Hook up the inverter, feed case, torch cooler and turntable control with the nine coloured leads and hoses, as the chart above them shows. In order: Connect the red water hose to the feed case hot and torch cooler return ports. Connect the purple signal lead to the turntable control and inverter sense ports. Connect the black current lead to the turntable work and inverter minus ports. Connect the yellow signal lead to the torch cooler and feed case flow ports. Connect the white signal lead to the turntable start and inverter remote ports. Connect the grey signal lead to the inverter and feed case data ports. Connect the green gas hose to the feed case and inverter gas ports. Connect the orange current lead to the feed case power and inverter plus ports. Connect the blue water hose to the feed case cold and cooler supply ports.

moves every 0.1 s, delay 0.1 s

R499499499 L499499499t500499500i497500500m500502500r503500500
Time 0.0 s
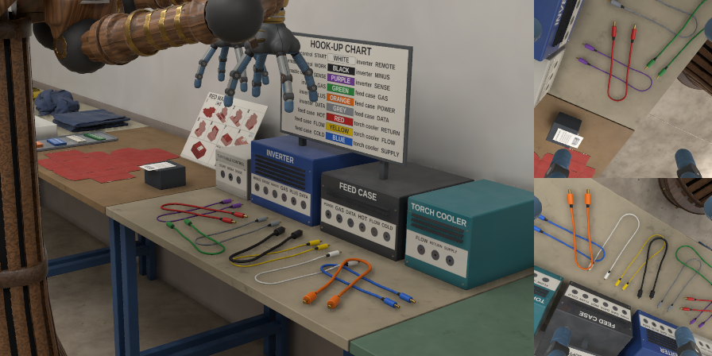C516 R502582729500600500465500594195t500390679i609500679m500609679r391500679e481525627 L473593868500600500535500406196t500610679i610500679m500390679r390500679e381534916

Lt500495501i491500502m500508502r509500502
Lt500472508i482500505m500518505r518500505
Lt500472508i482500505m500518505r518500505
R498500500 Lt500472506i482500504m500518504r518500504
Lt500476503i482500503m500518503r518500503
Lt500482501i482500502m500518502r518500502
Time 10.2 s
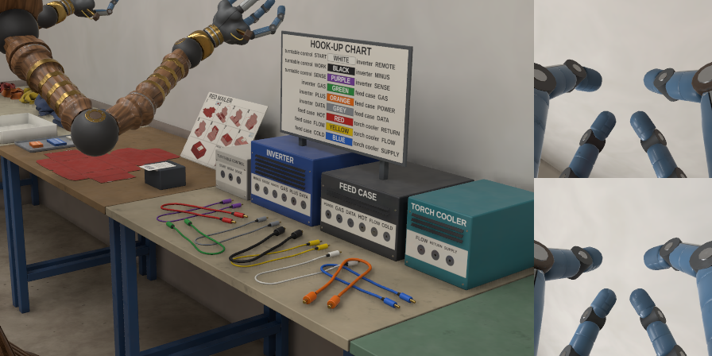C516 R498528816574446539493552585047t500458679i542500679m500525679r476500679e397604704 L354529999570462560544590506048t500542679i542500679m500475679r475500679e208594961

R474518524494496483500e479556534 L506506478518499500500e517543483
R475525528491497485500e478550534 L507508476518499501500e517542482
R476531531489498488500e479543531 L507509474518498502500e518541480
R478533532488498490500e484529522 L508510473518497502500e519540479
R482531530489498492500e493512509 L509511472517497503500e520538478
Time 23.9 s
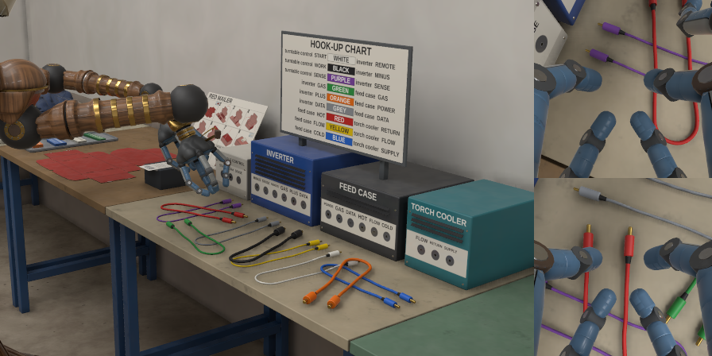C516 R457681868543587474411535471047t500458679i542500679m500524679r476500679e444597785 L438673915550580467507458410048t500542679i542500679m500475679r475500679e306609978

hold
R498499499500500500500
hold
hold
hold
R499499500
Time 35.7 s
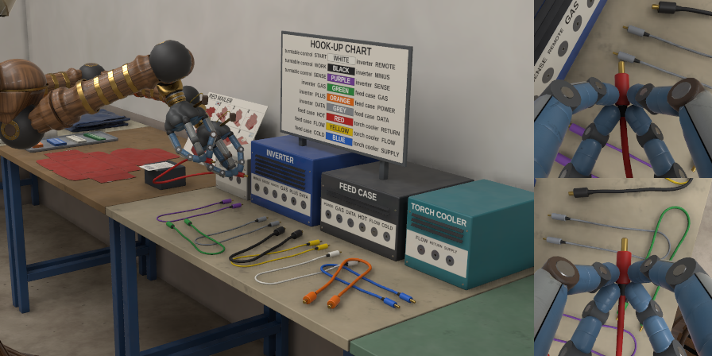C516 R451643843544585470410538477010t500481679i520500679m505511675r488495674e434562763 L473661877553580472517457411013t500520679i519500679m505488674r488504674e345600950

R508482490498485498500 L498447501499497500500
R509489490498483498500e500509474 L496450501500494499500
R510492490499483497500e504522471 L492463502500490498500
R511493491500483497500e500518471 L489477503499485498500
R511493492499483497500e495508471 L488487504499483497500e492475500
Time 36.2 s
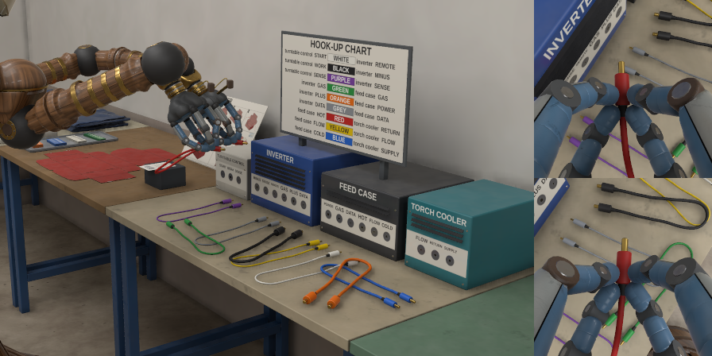C516 R457637838554582484423540450010t500481679i520501679m505511675r488495674e432565747 L470640878559578480530456416013t500520679i519500679m505487674r488504674e341585950

R511492492499483497500 L487489502499482496500
R511492493500483497500 L486490501500482497500
R511492493500483497500e496520468 L486491499500483498500
R512492494500483497500e499532468 L487492498500483498500e504494494
R513494495501482498500e496529469 L487492498500482497500e507504494
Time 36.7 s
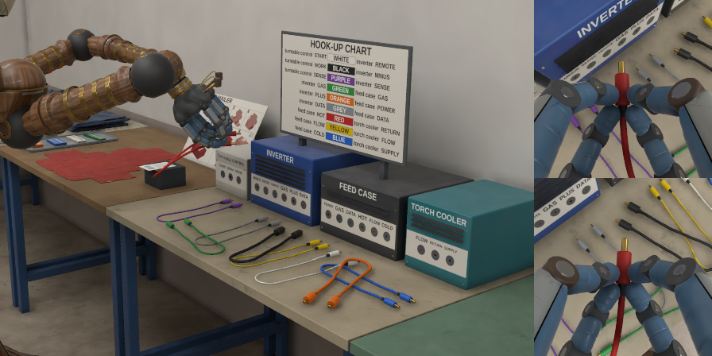C516 R465633835561579502446543428010t500481679i520501679m505511675r488495674e428573730 L464634879567575500553452430013t500520679i519500679m505487674r488504674e339573948

R514493496501482498500e491520470 L486491497501482497500e510500489
R513492496501483497500 L485490494501482497500e511493484
R512492497501483497500 L485490493501482497500e515498482
R513492498501483497500 L486491492502482497500e518506482
R514492499501483497500 L486492491502482498500e520503477
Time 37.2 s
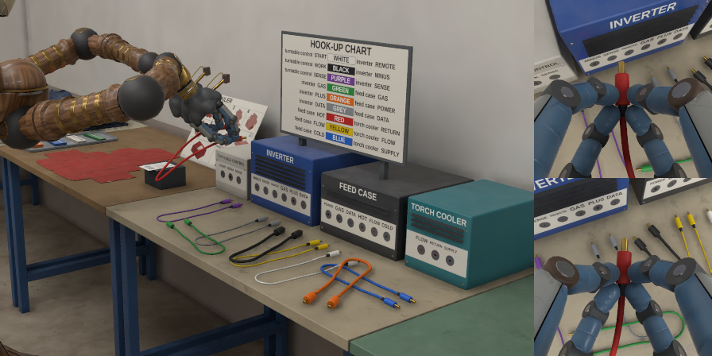C516 R473629834560577522474545415010t500481679i520501679m505511675r488495674e422581715 L457630877567570524571449451013t500520679i519500679m505487674r488504674e344573942

R514493500502483497500 L487492489502482498500
R513492500502483498500 L487491489502482498500
R511493499502485498500 L488492489502484498500
R506495500502491498500 L492494493502490499500
hold
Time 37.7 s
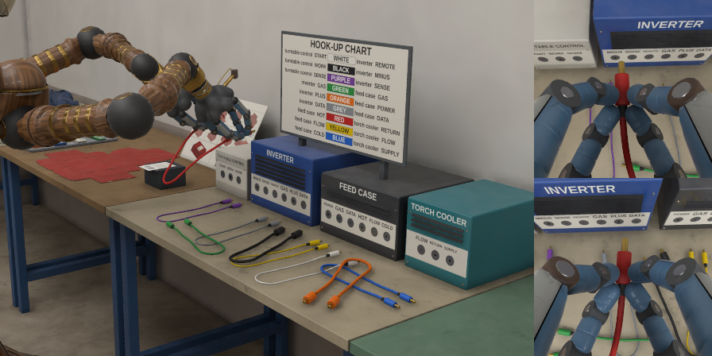C516 R480626834555574540499548412010t500481679i520501679m505511675r488495674e418589706 L451626872560567544580447471013t500520679i519500679m505487674r488504674e352569929

R498498502500499500500
R498499502
hold
hold
hold
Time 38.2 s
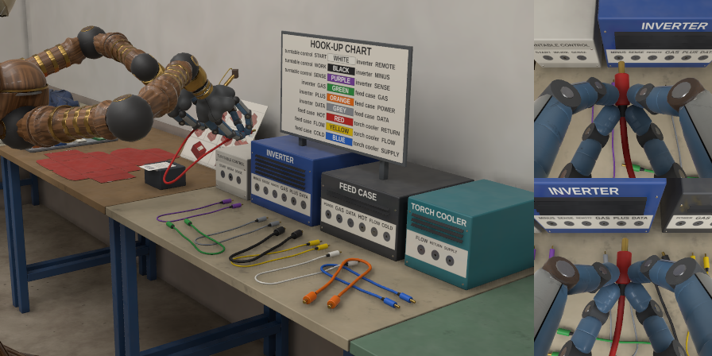C516 R480626834554574540500548412010t500481679i520501679m505511675r488495674e418590706 L451626873560567544580447471013t500520679i519500679m505487674r488504674e352569929

hold
L498500500
hold
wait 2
B500498500
B500494500
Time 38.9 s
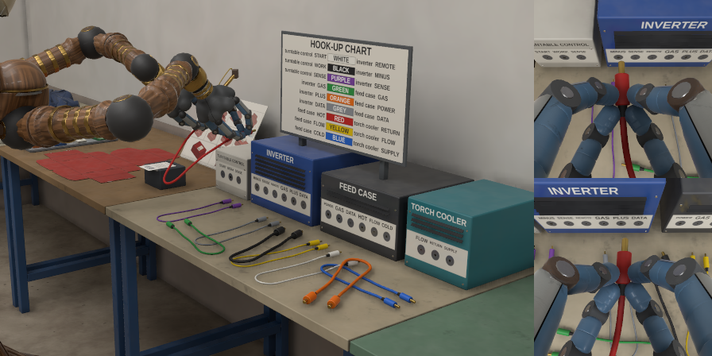C516 R480626834554574540500548412010t500481679i520501679m505511675r488495674e418590706 L451626873560567544580447471013t500520679i519500679m505487674r488504674e352570928

B500487500
B500480500
L499499498 B500474500
B500468501
B500462501
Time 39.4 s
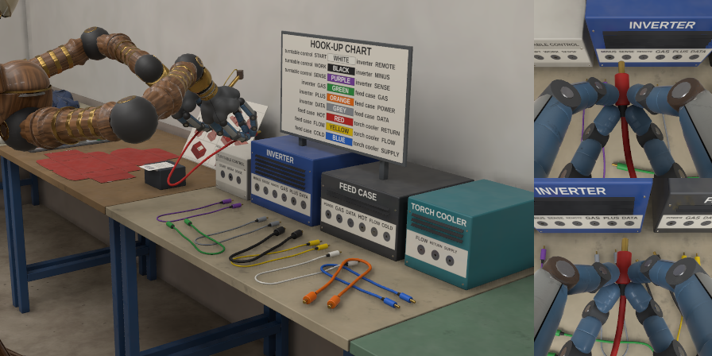C516 R486626826554574540500548412010t500481679i520501679m505511675r488495674e425590696 L457626865560567544580447471013t500520679i519500679m505487674r488504674e359570919

B500457501
B500453500
B500450500
B500447500
B500445501
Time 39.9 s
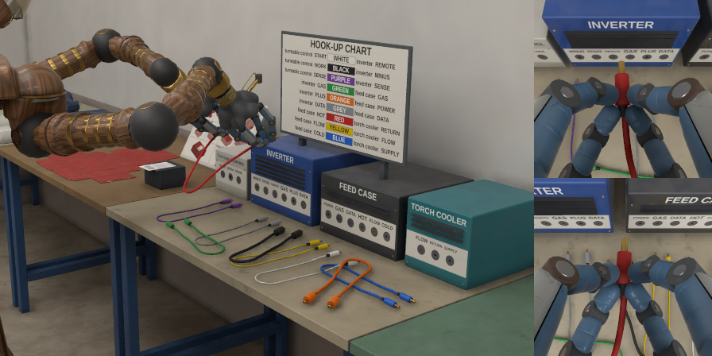C516 R500626806554574540500548412010t500481679i520501679m505511675r488495674e440590675 L472626845560567544580447471013t500520679i519500679m505487674r488504674e374569898

B500443501
B500443500
B500443500
B500444501
B500446501
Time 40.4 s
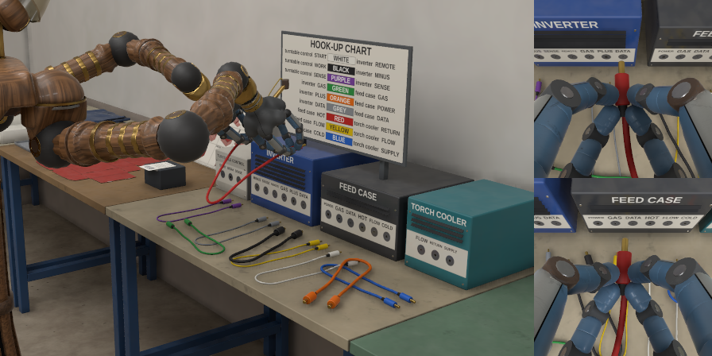C516 R518626782554574540500548412010t500481679i520501679m505511675r488495674e459590651 L490626820560567544580447471013t500520679i519500679m505487674r488504674e392569873

B499450500
B499453500
B500457501
B501462501
B500468500
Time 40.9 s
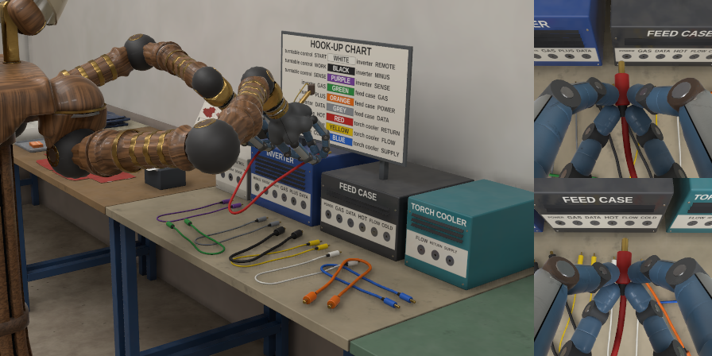C516 R533626761554574541501548412010t500481679i520501679m505511675r488495674e474590631 L505626799559567545580447472013t500520679i519500679m505487674r488504674e406569853

B500473500
B500480500
B500486500
L498499501 B500493500
hold
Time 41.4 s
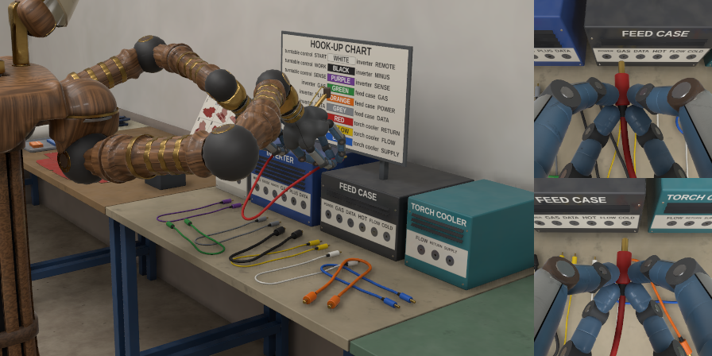C516 R541626752554574540500548412010t500481679i520501679m505511675r488495674e480590623 L512626790559567545580448472013t500520679i519500679m505487674r488504674e412569845

hold
hold
hold
hold
hold
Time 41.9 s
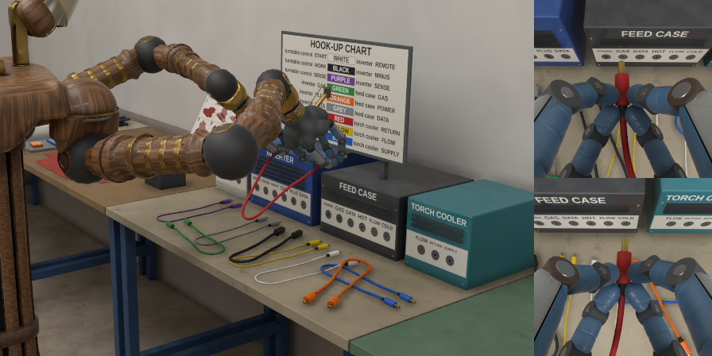C516 R540626752554574540500548412010t500481679i520501679m505511675r488495674e480590623 L512626790559567545580447472013t500520679i520500679m504487675r488504674e412569845

hold
hold
R517499493 L515500494
R536501485 L533501486
R547505479500500501500 L544504482
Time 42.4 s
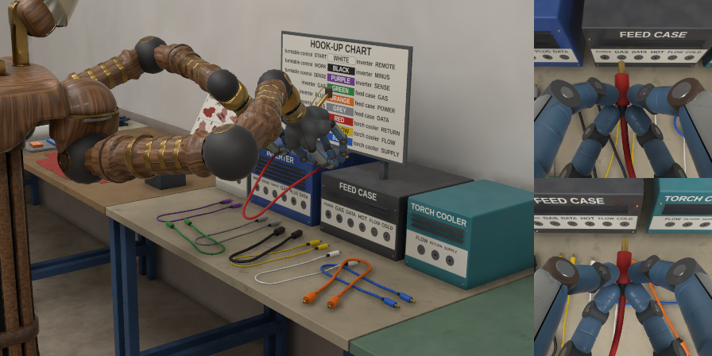C516 R546626750554574540501547412010t500481679i520501679m505511675r488495674e479592622 L516626788559567544580447472013t500520679i520500679m504487675r488504674e416571840

R548507479 L546506483499500500500
R547510481499500500500 L544510486499501501500
R544515484498500500500 L542515489499501501500
R541521485498500501500 L538524493498501501500
R539529486498500502500 L533532498497501502500
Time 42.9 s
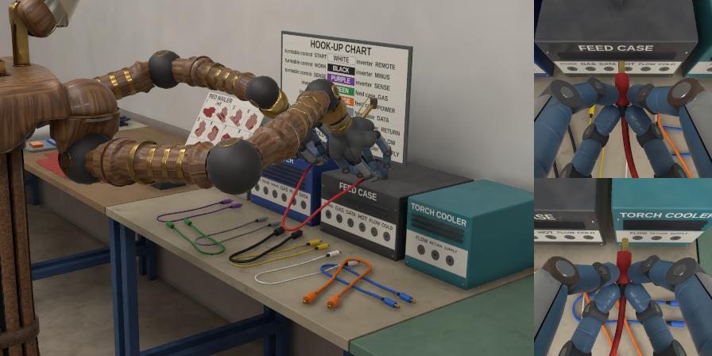C516 R572633740552576539500546411010t500481679i520501679m505511675r488495674e482599625 L541633780557570544582450473013t500520679i520500679m504487675r488504674e427582821

R533537489498499502500 L523539505496501503500
R526542493498499502500 L513544511496501503500
R520546495497499502500 L506547515496501504500
R516549498497499503500 L503547517496501504500
R514550500497499503500 L502546516496500504500
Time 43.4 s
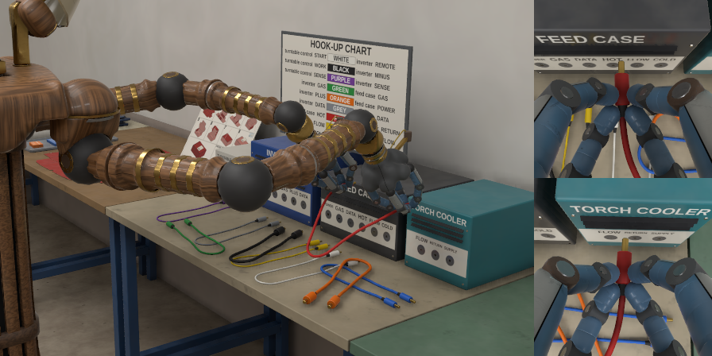C516 R588656734546581537499542409010t500481679i520501679m505511675r488495674e487610630 L551657784551577538586455476013t500520679i520500679m504487675r488504674e431596820

R514549501497499502500 L503546515497500503500
R513546502498499501500 L505543513498501502500
R512543504499500501500 L506538512498501502500
R509534505 L505529509
R505523504 L503521506499500500500
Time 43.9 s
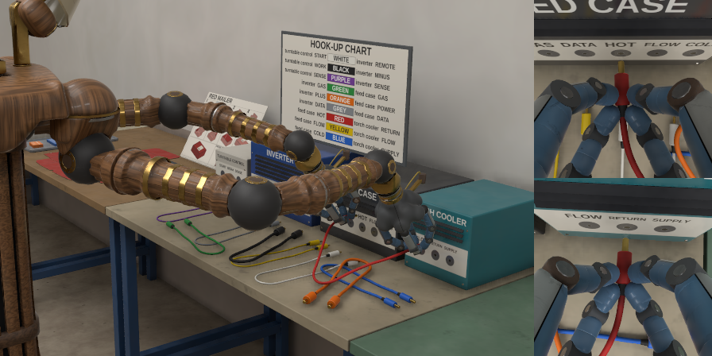C516 R596683735542584535499539408010t500481679i520501679m505511675r488495674e491622638 L555681791546582534589460477013t500520679i520500679m504487675r488504674e432609819

R501510502499500499500 L501510504
R499502501
L498498500
hold
hold
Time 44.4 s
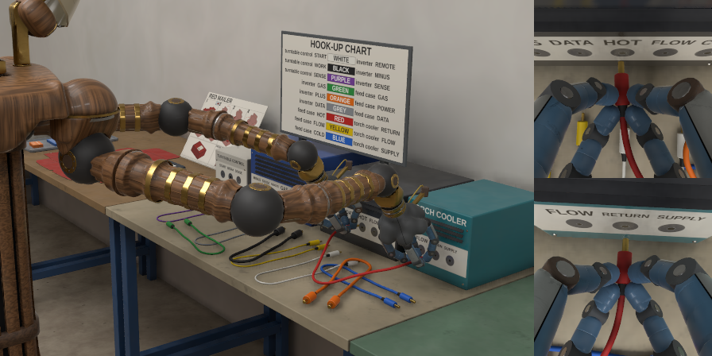C516 R597687736542584534499538408010t500481679i520501679m505511675r488495674e492623639 L556685792546582534588459478013t500520679i520500679m504487675r488504674e432611819

hold
L498498501
R498497501
L498498501
hold
hold
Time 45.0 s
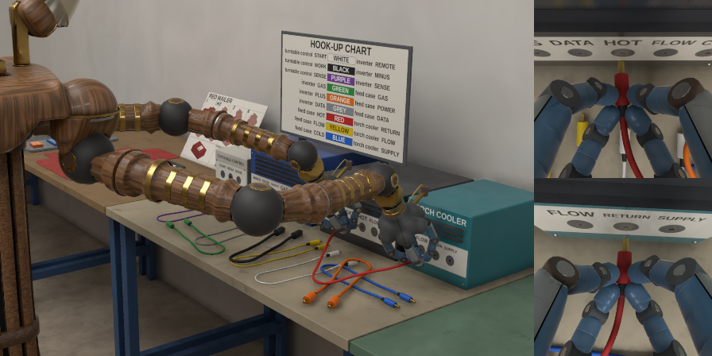C516 R597687736542584534499538408010t500481679i520501679m505511674r488495674e492623639 L556685793546582534588459478013t500520679i520500679m504487675r488504674e432611819

R502498503 L502501502
R505498506501500500500 L506503504
R505498506 L505503503
R503499503 L502500502
R501498501 L501498502501500500500
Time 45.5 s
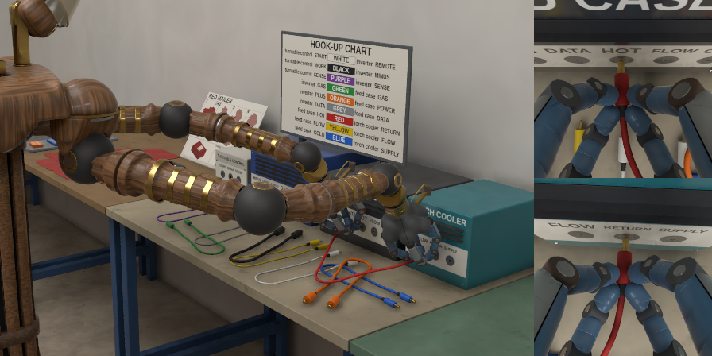C516 R600687739542584535499539408010t500481679i520501679m505511674r488495674e493623642 L558687794546582534589459478013t500520679i520500679m504487675r488504674e432612816

R501498501 L500498502
R501498501500499499500 L499500502502502497500
R501499501500498499500 L498502504503504495500
L498501503502503496500
R499498501500499500500 L498500501501501498500
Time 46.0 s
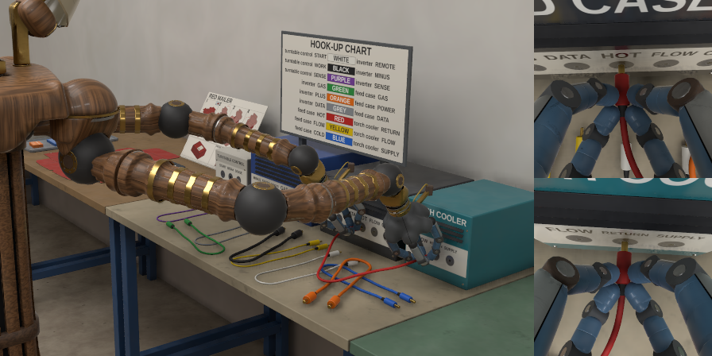C516 R601687739542583536501539408010t500481679i520501679m505511674r488495674e494624643 L559687795551579535586456473013t500520679i519500679m504487675r488504674e432612819

hold
hold
hold
R501498503501502499500 L501498502
R504498505501504499500 L504498505501500499500
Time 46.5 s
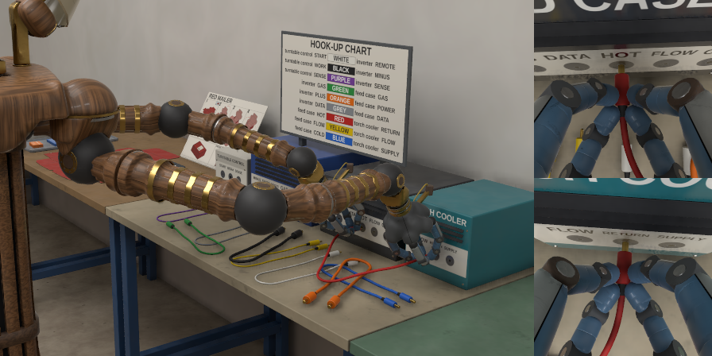C516 R601687739542583536500540408010t500481679i520501679m505511674r488495674e494624643 L559687795551578535586456473013t500520679i519499679m504487675r488504674e432613819

R508496507 L507496508
R511494509 L510494511
R514492510 L513491512
R515492512t500495502i501500501r513504493 L514491514i503500501m497512493
R512494511i501500500r514503492 L511494513i503500501
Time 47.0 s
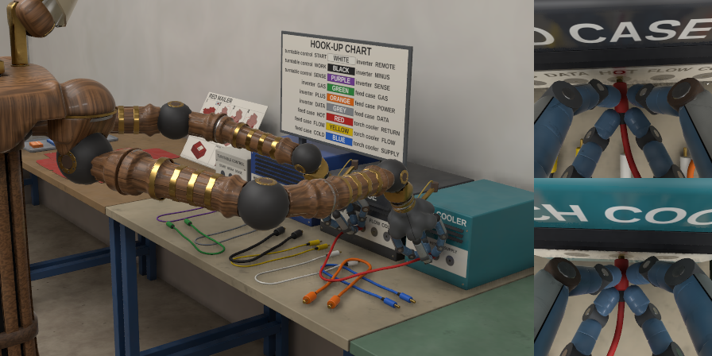C516 R605685741543584535497539408012t500483678i518500679m498515676r481500677e496622649 L563685797551579535586457472021t500520679i517500678m497479677r483498677e433613815

R508497507501500498500t500496501 L508497511m501517492
R500502501504500494500i501500500r517501491 L501503505
R493506496507500491500t500501499 L495507501
R491506495508500490500t500501500 L493508499504500494500
R492503496507500490500 L493505498506500491500
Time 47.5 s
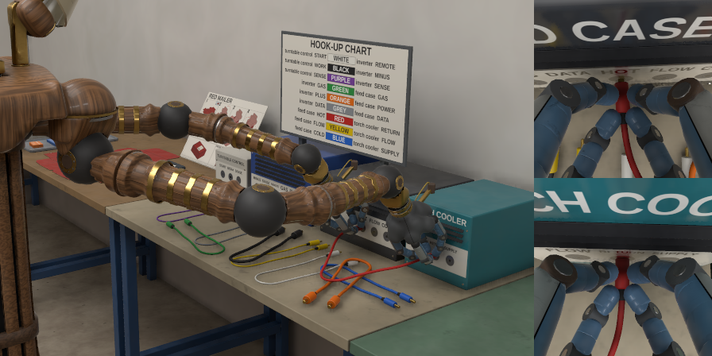C516 R604687741550577540501546411013t500480679i520500679m503512675r485497675e492627641 L561687797553576537585455472016t500520679i520500679m500484676r485503675e432613818

R494500498505499493500
L497499501
hold
hold
L500497503498500503500
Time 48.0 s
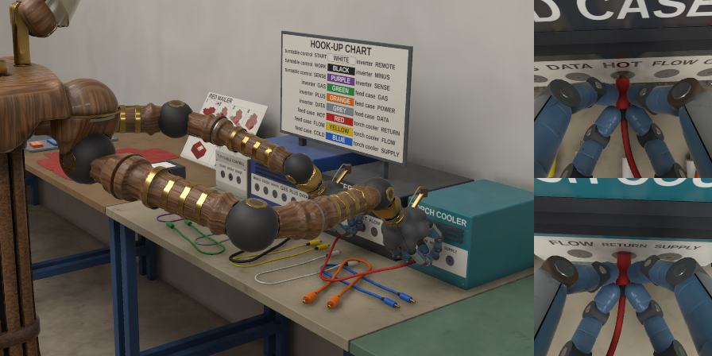C516 R603687741554572544505549413011t500480679i520500679m505511674r488495674e489631637 L561687797557572539582451470014t500520679i520500679m502486675r487505674e431613820

L503495504495500507500
L506493507
L508493510
L511491513
Rm495489493 L514491515500499499500
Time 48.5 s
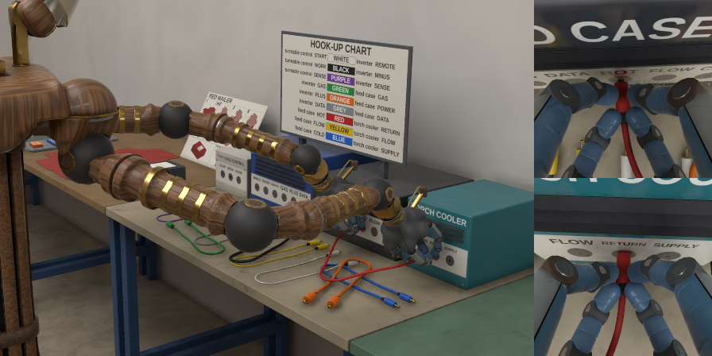C516 R603687740554572544505549413010t500480679i520500679m506510674r488495674e489631637 L563685798552578535585456472018t500520679i520500679m498482676r483501676e432613816

Rm496488492r509507494 L511493512
Rm496487492r511506493 L507496511
Rr511505493 L500502506
Rm497487492r512505493 L494507501502500497500
Rm496488492r511506493 L492507499504500494500
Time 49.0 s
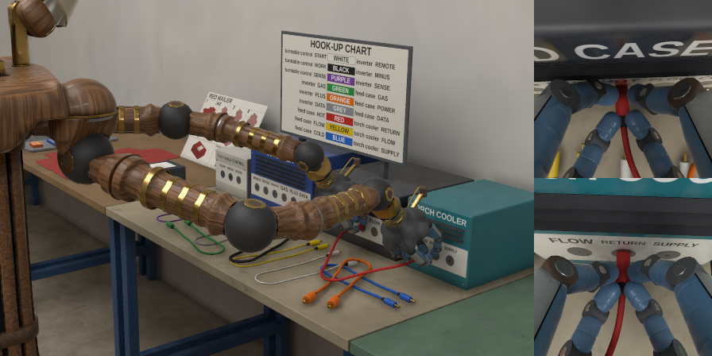C516 R603687740554572544505549413009t500480679i521500679m507509673r489493674e489631637 L563686798552578535586456473018t500520679i520500679m499483676r484501676e432613816

L493504498506500492500m498512494r512496493
L495501499504500494500
hold
hold
hold
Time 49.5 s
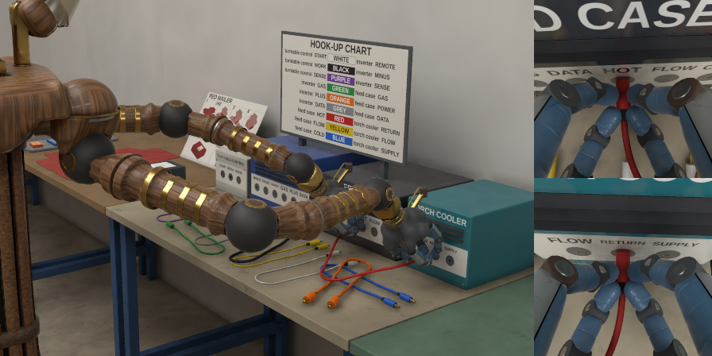C516 R603687740554572544504549413009t500480679i521500679m507509673r489494674e489631637 L562687797557572539582451470014t500520679i520500679m502486675r486504675e431613820

Lt500510498i507500500m500493500r493500500
hold
Lt500510498i507500500m500493500r493500500
L498499499t500516502i507500500m500493500r493500500
Lt500513502i507500499m500492500r492498500
Li507500499m499494502r494497502
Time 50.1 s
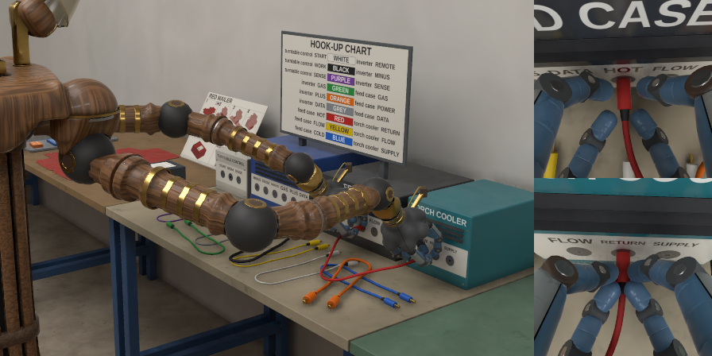C516 R603687740554572544504549413009t500480679i521500679m507509673r490494674e489631637 L562687797557572539582451470043t500539679i529500678m501477675r477504674e431613820

Li508500500m499498503r498497503
Li510500501m499502502r502498502
Li509500501m499502502r502499502
Lr501499502
hold
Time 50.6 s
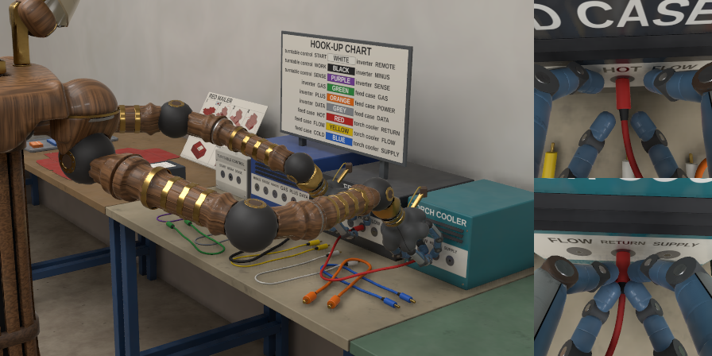C516 R603687740554572544504549413009t500480679i521500679m507509673r490494674e489631637 L561687797557572539582451470048t500542679i541500679m500475679r475500679e431613820

hold
Rt500490499i507500500m500507501r493500501 Li502500501
Li503501501
Rt500489499i507500500m500507501r493500501 Li504501501
Rt500485500i507500499m500507500r493500500
Rt500487501i507500499m497508501r492503501 Li505501501
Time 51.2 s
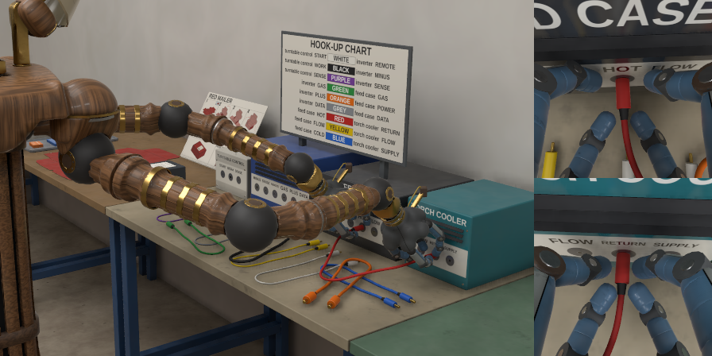C516 R603687740554572544505549413029t500467678i528500679m507516674r482493674e489631637 L561687797557572539582451470048t500542679i542500679m500475679r475500679e431613820

Rt500491501i507500499m495510504r491504503 Li505502501
Ri509500500r494505504
Ri510500501m496504504r498504503 Li504502501
Rr500502502
Rr501501501 Li503503501
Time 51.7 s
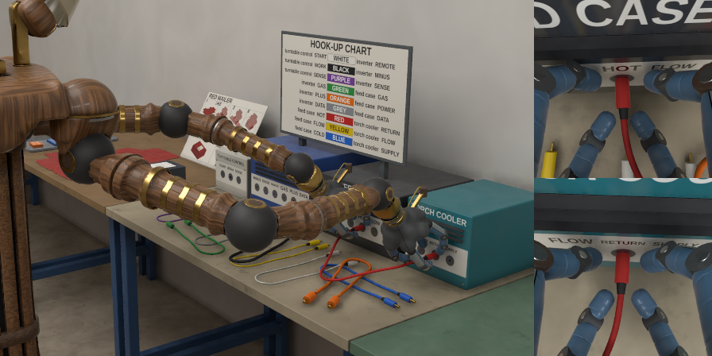C516 R603687740554572544505549413048t500458679i540500679m501525679r474499678e489631637 L561687797557572539582451470048t500542679i543500679m500475679r475500679e431613820

hold
hold
R495492503500501500500 L496492501i502503501
R490484506 L494485502
R483480512 L489479506i501501501
R476480519499500501500 L483477510i500498500
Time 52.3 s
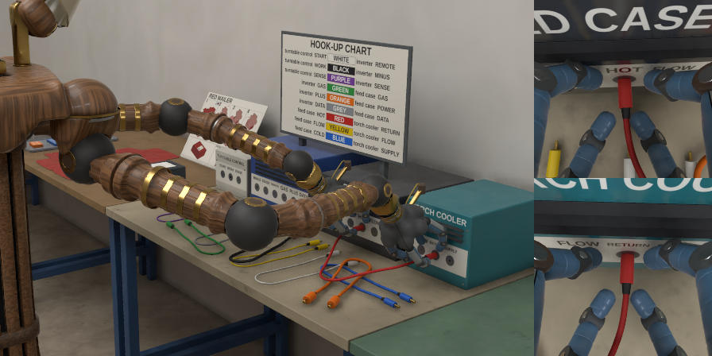C516 R600683742555572543504549413048t500458679i542500679m500526679r475499679e489629636 L560683798557572539582451470048t500542679i544503680m500475679r475500679e430609824

R469482529 L476477518499499501500
R464484535499500501500 L470479524i498498499
R462487537499500501500 L467483529499500502500
R462489538499500501500 L466487531499500502500
R463491538499500501500 L465490532499499502500
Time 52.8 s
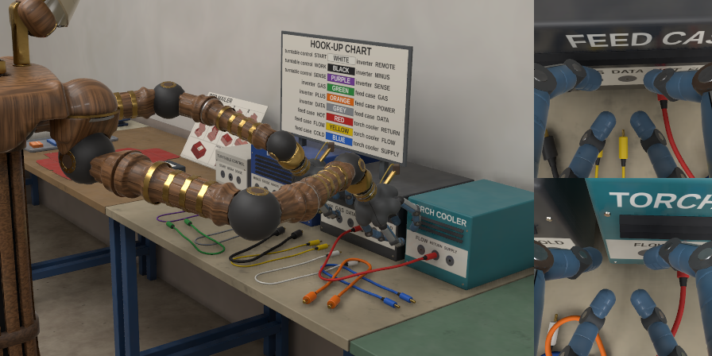C516 R583675759554573542503548412048t500458679i542500679m500525679r475500679e492624640 L546673810557573539582451471048t500542679i543500679m500475679r475500679e421599844

R463492539499499502500 L465492532499499502500
R462493539 L465494533
R462493539499500501500 L466495534499500502500
R463494539499500501500 L466496534499500502500
R463495539499500501500 L465497534499499502500
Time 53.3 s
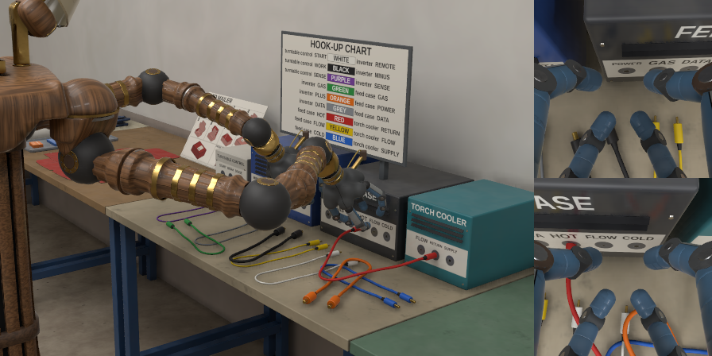C516 R563672780552575541502547412048t500458679i542500679m500525679r475500679e498622652 L528669827555574538583453472048t500542679i542500679m500475679r475500679e406594865

R463496539499500501500 L465498534499499502500
R463495539499500501500 L466498534499500502500
R463496539499499501500 L466499534499500502500
R462496539499499501500 L466499534498499502500e467494524
R462496539499500501500 L466500534e467495522
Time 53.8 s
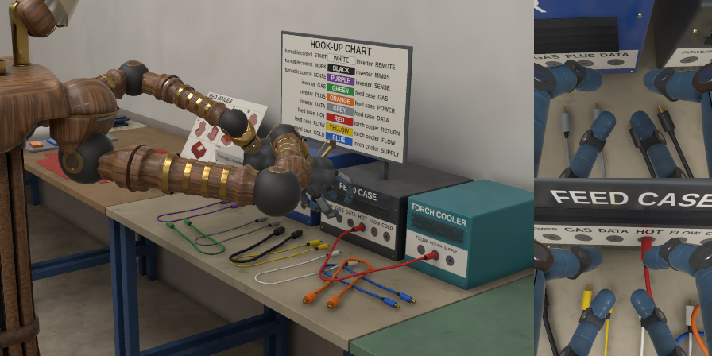C516 R543670801550577540502546411048t500458679i542500679m500525679r475500679e504621671 L510669846553576537585454473048t500542679i542500679m500475679r475500679e387590880

R463497539499500501500 L466500534499500502500e466496521
R463497539499500501500 L466500534e466497519
R463497539499500501500 L467500534499500501500e464497518
R463498539499500501500 L466502534499499501500
R463498539499500501500 L466502534499499502500
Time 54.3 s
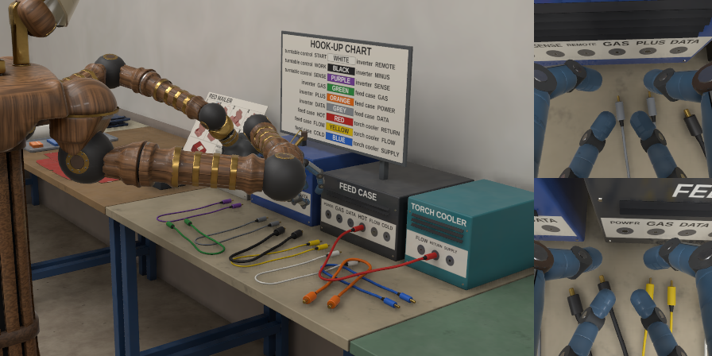C516 R524669823549578538500544410048t500458679i542500679m500525679r475500679e506619696 L492669865551578536586456474048t500542679i542500679m500475679r475500679e366587892

R463498539 L467502533499500502500
R463498539500499501500 L467503533
R463498539499499501500 L467504533499500501500
R464498538499500501500 L467504533499499502500
R463498538 L467505533499499502500e466498506
